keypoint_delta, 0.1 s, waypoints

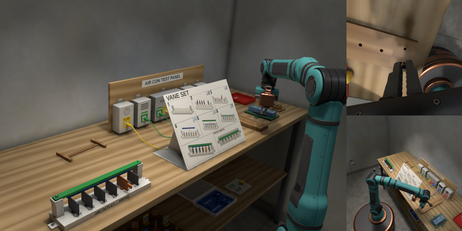R 492 557 1567, 0 100 -1, 97 0 -26, 8. Base. Camera 649, 2 36 93, 100 -6 0

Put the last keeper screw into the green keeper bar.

R451460440505500495491500505 B500500500
